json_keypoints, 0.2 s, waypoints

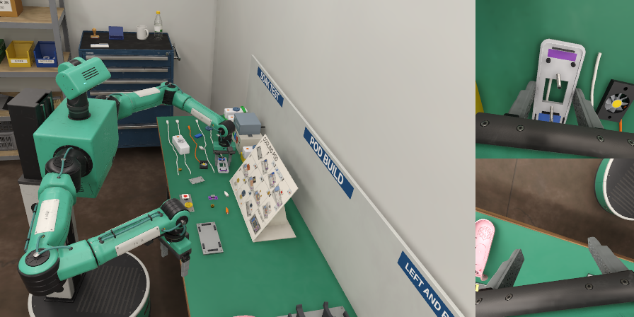R 471 -432 168, 0 0 -100, -70 72 1, 97. L 607 398 16, -1 1 -100, -99 -12 1, 55. Base. Camera 587 -1340 1167, 5 84 -54, 100 1 10
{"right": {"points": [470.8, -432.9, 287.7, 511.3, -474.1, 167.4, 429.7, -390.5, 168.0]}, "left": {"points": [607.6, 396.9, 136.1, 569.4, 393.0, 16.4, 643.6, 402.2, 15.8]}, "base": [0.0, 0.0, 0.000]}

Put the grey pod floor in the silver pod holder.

{"right": {"points": [470.9, -433.3, 287.5, 511.4, -474.7, 167.2, 429.8, -391.1, 167.7]}, "left": {"points": [607.4, 377.3, 166.1, 574.5, 373.7, 46.3, 638.9, 381.5, 45.9]}, "base": [-0.3, -0.4, -0.001]}
